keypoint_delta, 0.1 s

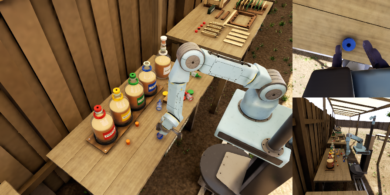R 49 987 611, -34 94 6, 15 -1 99, 50. Base. Camera 1050, -2 74 67, 100 3 0

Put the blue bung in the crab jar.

R503517498500500500500500500
